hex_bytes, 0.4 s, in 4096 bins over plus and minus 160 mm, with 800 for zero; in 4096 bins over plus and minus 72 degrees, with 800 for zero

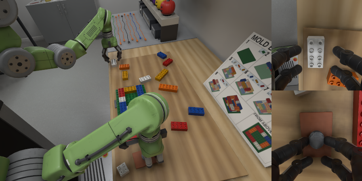R 5 513 183, 0 100 0, -27 0 96, 20, tips 19 -18 147, 18 18 147, -18 14 146, -18 -15 146. L -193 497 786, 0 100 0, 98 0 19, 49, tips 19 33 147, 18 -33 147, -18 -33 147, -18 33 147. Base. Camera 1356, -7 72 69, 100 9 0

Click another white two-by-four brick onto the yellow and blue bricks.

800800800800800800FE080093474A8006796EC80068A70980097970A8008008008008008009B2800800800800800800800800800800800800800800800
